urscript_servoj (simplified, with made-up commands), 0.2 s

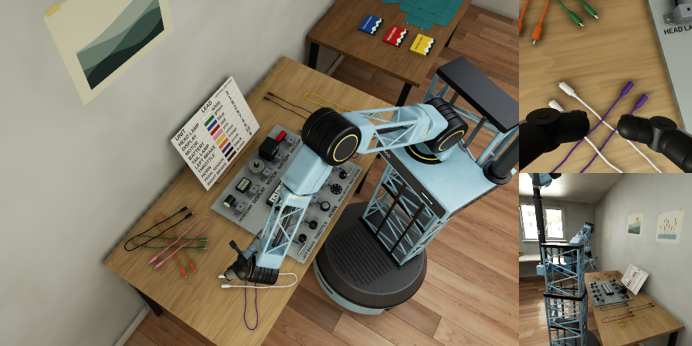R joints 4 58 15 93 -61 51 -138, 767 -59 175, 1 -50 -87, -98 -18 9, 23, tips 0 -26 158, 30 125 157, 0 20 159, -30 125 157. Torso joints 742. Base. Camera 995 439 1657, -27 -45 -85, -86 51 0
servoj([0.0706, 1.0206, 0.2566, 1.6272, -1.0611, 0.8834, -2.4156])
rq_move(216)
set_thumb([0.000, -0.026, 0.158])
set_index([0.030, 0.125, 0.157])
set_middle([0.000, 0.020, 0.159])
set_ring([-0.030, 0.125, 0.157])
set_torso([0.742])
set_base([0.000, 0.000, 0.0000])

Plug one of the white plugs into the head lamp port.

servoj([0.0203, 1.0423, 0.2140, 1.6497, -1.1785, 0.8287, -2.4126])
rq_move(215)
set_thumb([0.000, -0.025, 0.158])
set_index([0.030, 0.124, 0.158])
set_middle([0.000, 0.021, 0.160])
set_ring([-0.030, 0.124, 0.158])
